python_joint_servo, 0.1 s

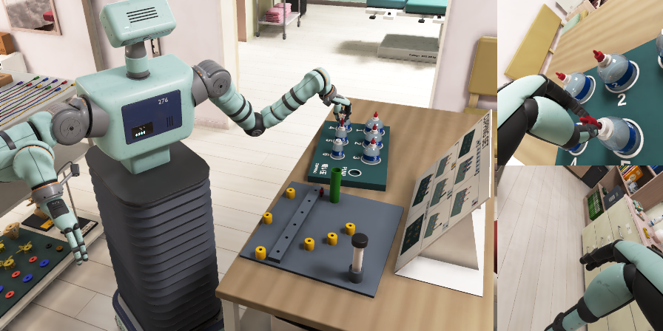R joints 14 86 10 126 100 -92 68, 428 -365 232, 0 0 -100, 100 0 0, 81, tips 13 -10 103, 18 89 104, 3 90 105. L joints -2 33 62 114 54 -123 65, 217 681 115, -1 5 -100, -28 -96 -5, 3, tips 14 -29 104, 14 -51 105, 6 -38 52. Torso joints 240. Base. Camera 1306 -507 925, -69 48 -53, 59 81 -3
right.servo_j([0.242, 1.503, 0.178, 2.208, 1.743, -1.604, 1.190])
right.gripper.move(0.081)
right.move_thumb(0.013, -0.010, 0.103)
right.move_index(0.018, 0.089, 0.104)
right.move_middle(0.003, 0.090, 0.105)
left.servo_j([-0.039, 0.575, 1.083, 1.983, 0.950, -2.142, 1.131])
left.gripper.move(0.003)
left.move_thumb(0.014, -0.029, 0.104)
left.move_index(0.014, -0.051, 0.105)
left.move_middle(0.006, -0.038, 0.052)
torso.move(0.240)
base.move(0.000, 0.000, 0.000)

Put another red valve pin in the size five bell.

left.servo_j([-0.047, 0.564, 1.075, 1.980, 0.932, -2.113, 1.122])
left.gripper.move(0.000)
left.move_thumb(0.015, -0.039, 0.101)
left.move_index(0.015, -0.042, 0.102)
left.move_middle(0.006, -0.038, 0.053)
